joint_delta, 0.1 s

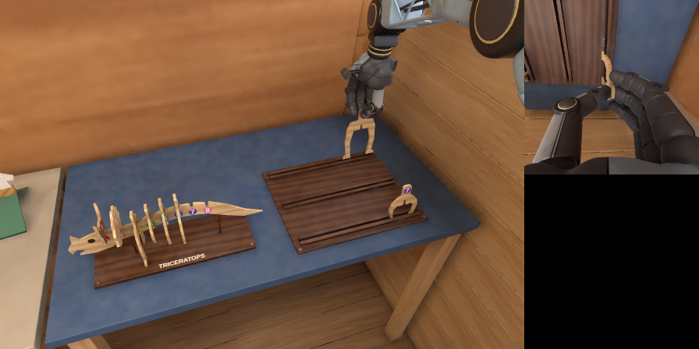R joints 6 65 0 50 1 61 -14, 979 -85 185, 6 1 -100, 99 14 6, 1, tips 0 -12 175, 30 4 176, 0 12 179, -30 5 176. Torso joints 595. Camera 125 372 778, 72 -13 -68, -18 -98 -1

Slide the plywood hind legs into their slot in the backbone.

R489453519568491475454499t500509496i500500500m500489496r500500500
